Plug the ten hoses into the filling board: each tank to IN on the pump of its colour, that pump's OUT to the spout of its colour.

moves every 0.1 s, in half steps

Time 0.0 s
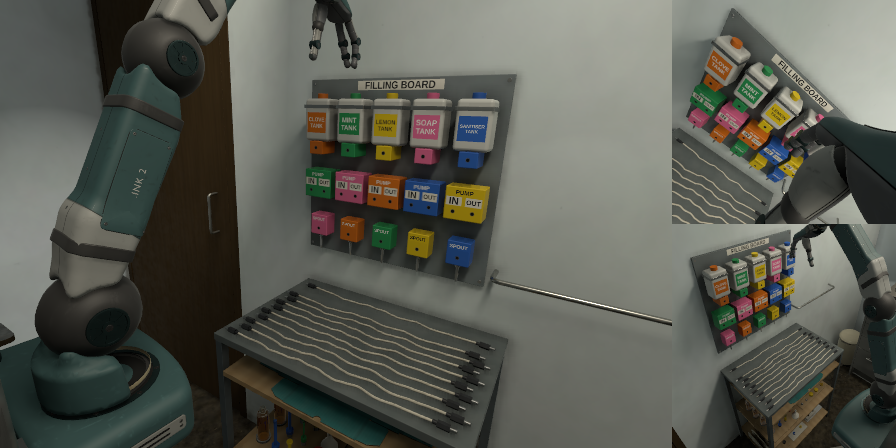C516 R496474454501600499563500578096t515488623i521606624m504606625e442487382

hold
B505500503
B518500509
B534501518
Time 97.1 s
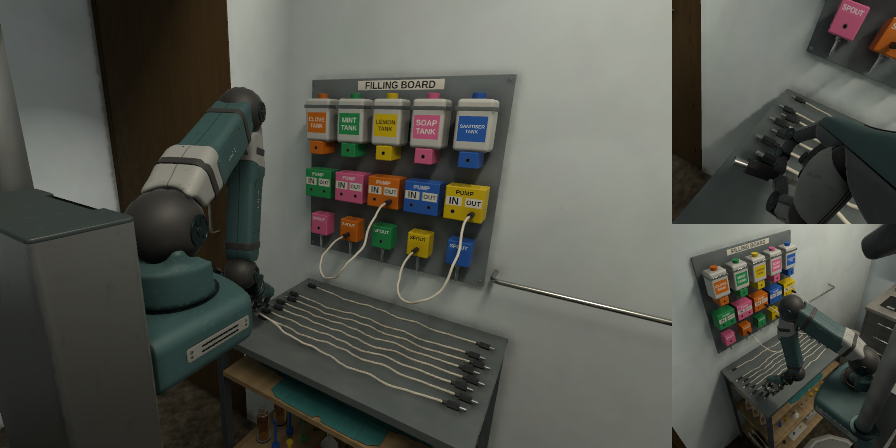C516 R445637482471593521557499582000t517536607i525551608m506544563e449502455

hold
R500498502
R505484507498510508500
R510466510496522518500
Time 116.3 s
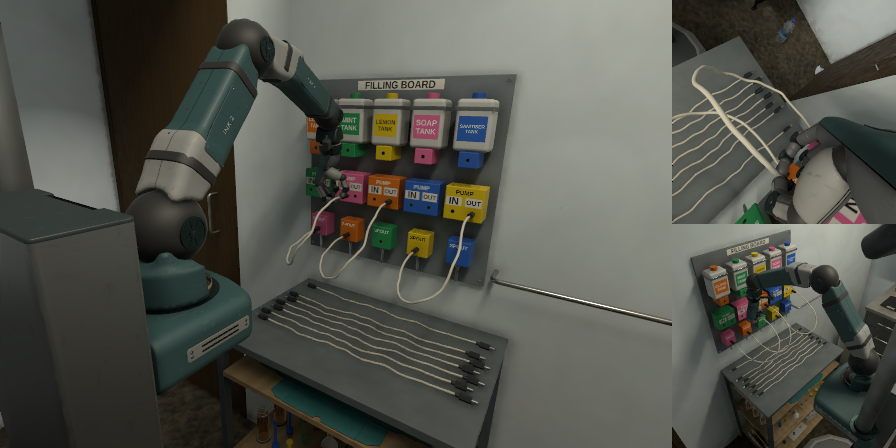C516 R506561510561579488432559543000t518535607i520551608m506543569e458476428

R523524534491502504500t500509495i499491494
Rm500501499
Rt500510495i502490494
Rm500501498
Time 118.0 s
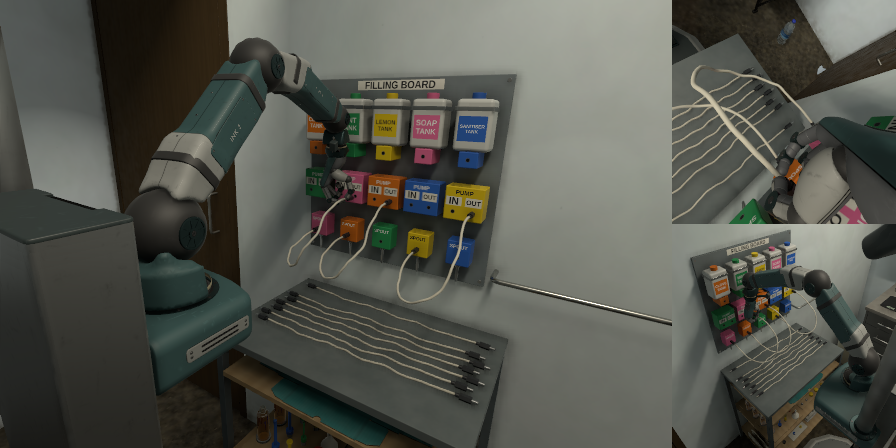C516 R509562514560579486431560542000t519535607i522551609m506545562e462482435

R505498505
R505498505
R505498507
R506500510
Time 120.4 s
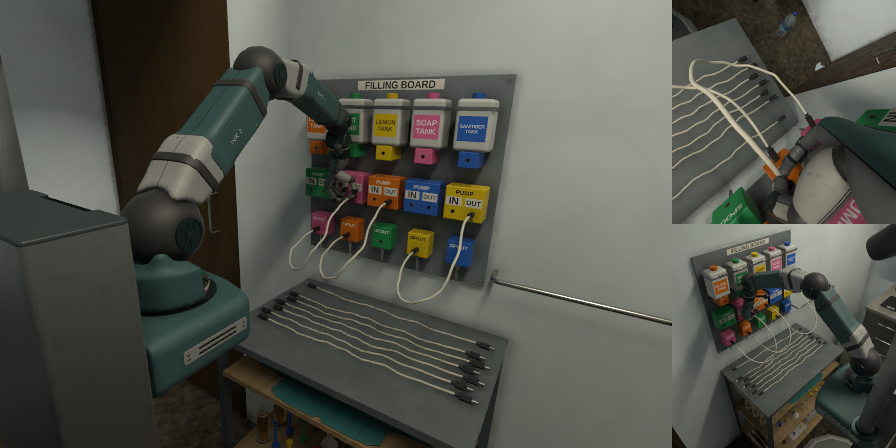C516 R512563519563577492432560542000t519535606i520551607m506545562e463485438

hold
R513498525
R510498519
R506498511
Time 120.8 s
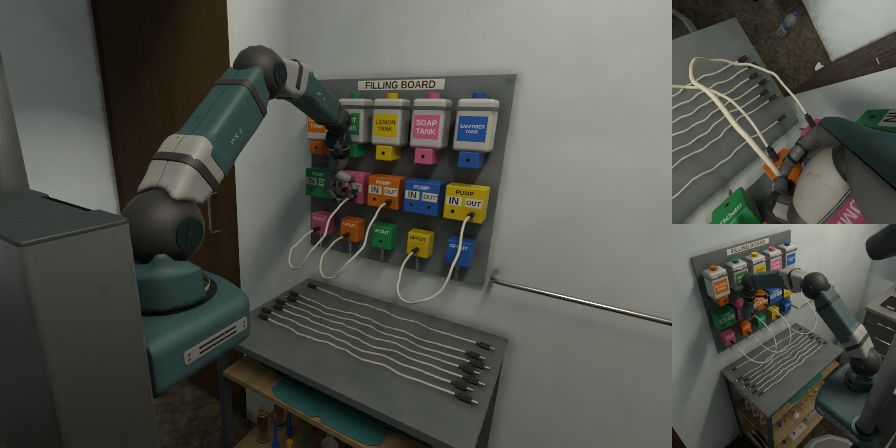C516 R512563519563577493432560542000t519535606i520551607m506545562e463485437

R503498505
R500498502
R500498502
hold
hold
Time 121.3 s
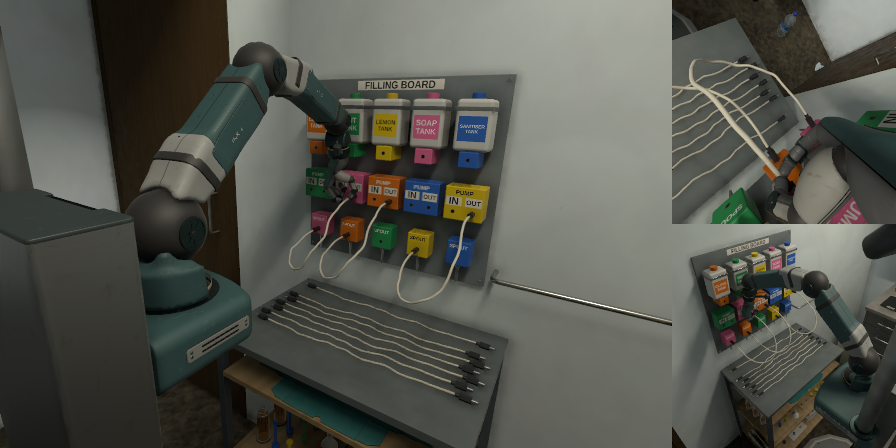C516 R512563519563577493432560542000t518535606i519551608m506545562e463483436

hold
Rt501515492i503486490m500500501
Rt500509496i501495495m500501503
Rt499501499i499506499m500499506
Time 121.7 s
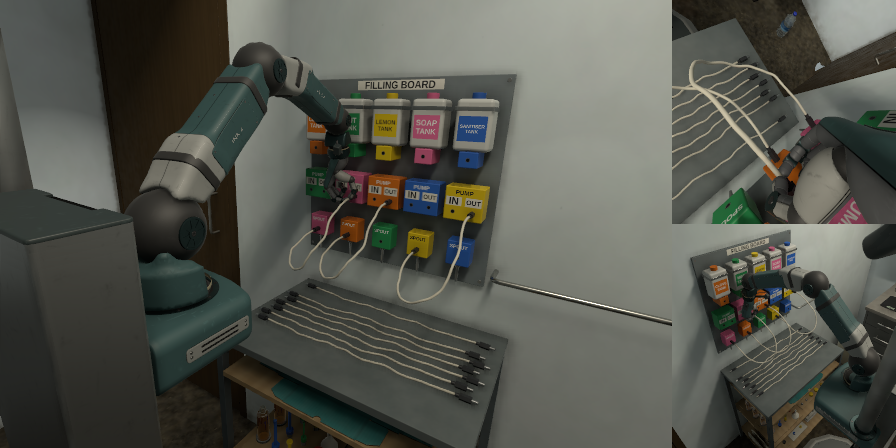C516 R512563519563577493432560542000t518535606i519552608m506545564e463484436

Rt499497501i499511500m500499507
Rt499496501i499510500
R500502502t499496500
Ri499502500m500500502
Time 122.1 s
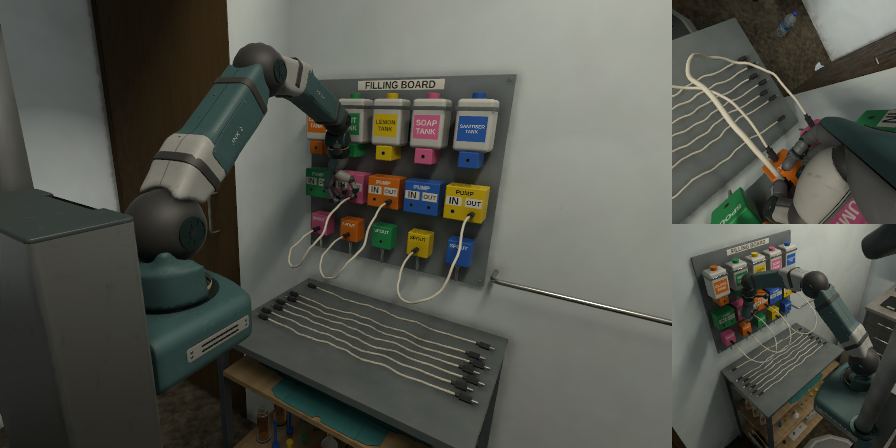C516 R512563519563577493432560542007t518531606i518562608m506544570e463484436

Rm500500502
R493492496t500501500i500499500m500500502
R477480491500498500500m500500502
R464460478m500500502
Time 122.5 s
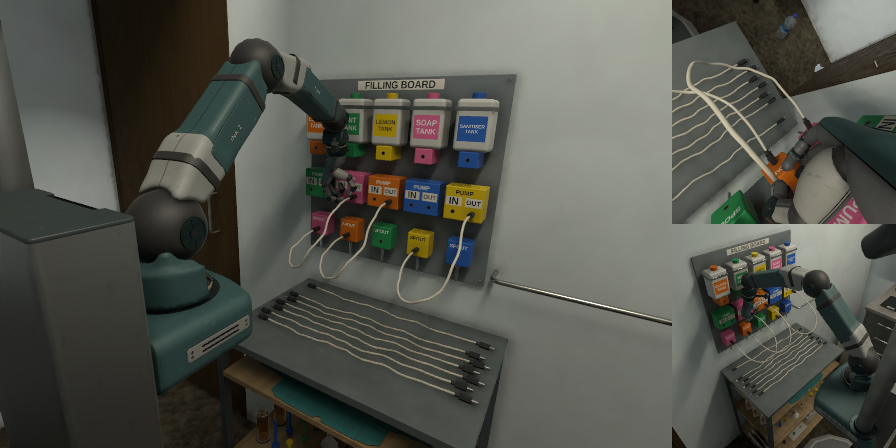C516 R510562518563577493432560542007t518531606i518562608m506544572e461482435

R458442456502504500500
R458432438503510503500m500500501
R461430426503516503500
R462432422503520505500
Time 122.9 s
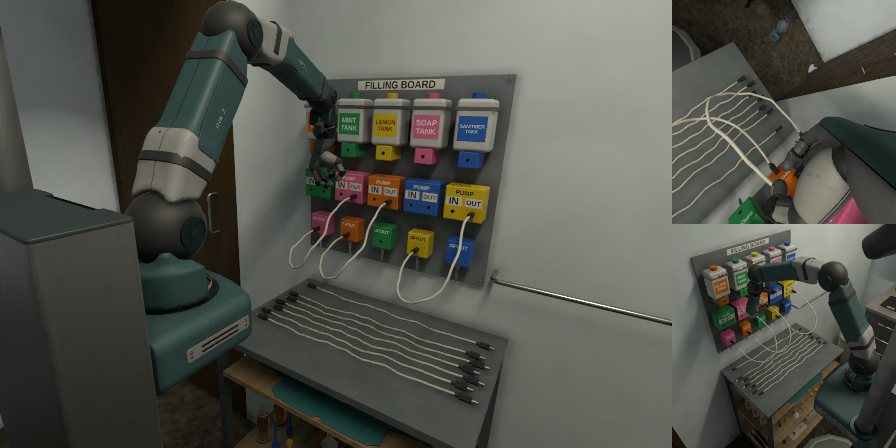C516 R500547505562578491434558549006t518532606i518562608m506544574e454471422

R458438421503524505500
R451448424505528507500
R445462431504534509500
R439478440506536510500
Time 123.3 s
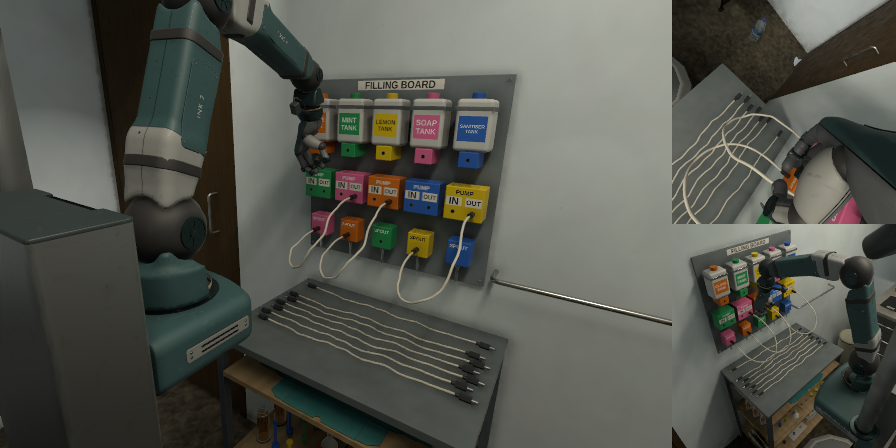C516 R489537489555582481444552564006t518532606i518562608m506544574e446462405

R438488448506538510500
R439492450506538511500
R437494452506536511500
R437496452506536511500
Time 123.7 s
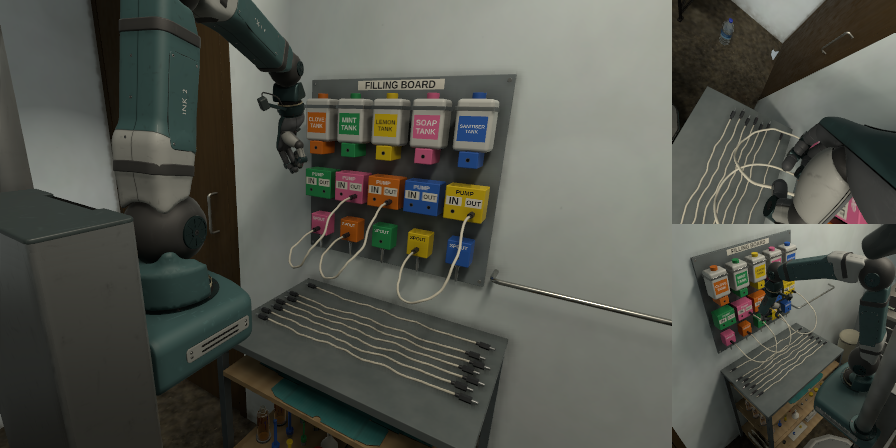C516 R476536478543586473459545579006t518532606i518562608m506544574e440459391

R437496452506536511500
R440504456506536511500
R444518465508534512500
R453538480508536512500
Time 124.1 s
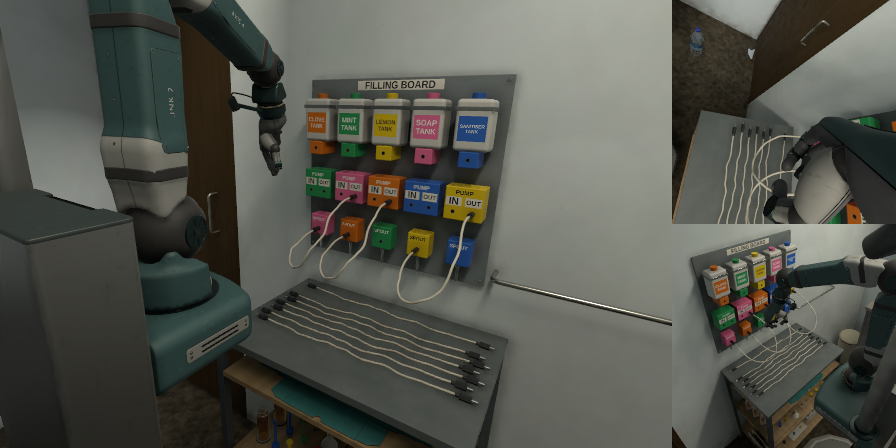C516 R464538470528591469477538590006t518532606i518562608m506544574e436459379

R462558494510536512500
R469574503510534512500
R472582508512534513500
R474584509512534513500
